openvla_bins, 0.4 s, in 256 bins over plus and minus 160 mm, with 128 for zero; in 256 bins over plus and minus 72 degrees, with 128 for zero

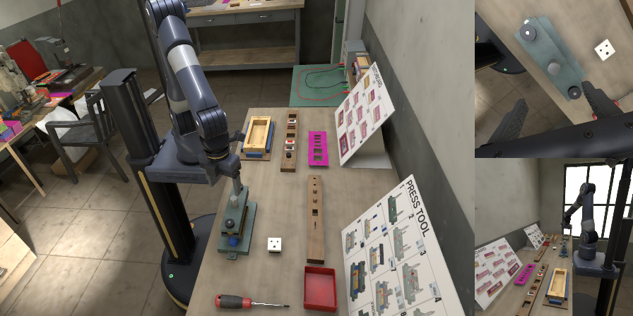R -38 85 897, 12 78 62, 85 24 -47, 81. Base. Camera 1680, -12 -77 -62

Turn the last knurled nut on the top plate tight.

124 94 141 121 82 90 238 128 128 128
